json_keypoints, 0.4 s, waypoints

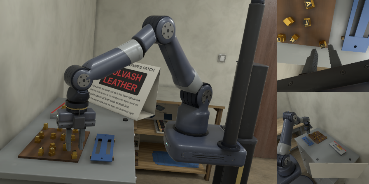R 526 328 1004, 0 0 -100, -91 -42 0, 27. Base. Camera 377 1059 1379, -5 -97 -23, -99 2 11
{"arm": {"points": [525.4, 327.9, 1124.1, 547.2, 337.9, 1004.2, 504.5, 318.3, 1004.1]}, "base": [0.0, 0.0, 0.000]}

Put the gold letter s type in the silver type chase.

{"arm": {"points": [524.6, 327.0, 1117.1, 542.2, 335.2, 997.2, 507.7, 319.4, 997.0]}, "base": [0.0, 0.7, 0.000]}
